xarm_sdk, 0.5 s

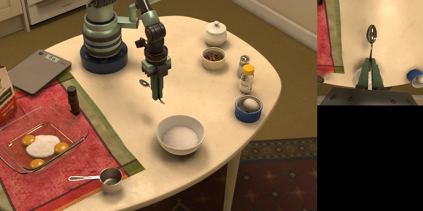R 304 239 117, 3 2 -100, -62 78 0, 6. Camera 1506 404 1190, -73 -10 -68, -13 99 -1
arm.set_servo_cartesian([303.6, 239.3, 116.6, -180.0, 1.9, -141.3])
arm.set_gripper_position(68)

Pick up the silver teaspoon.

arm.set_servo_cartesian([281.0, 220.9, 36.1, -179.8, -0.2, -141.3])
arm.set_gripper_position(0)
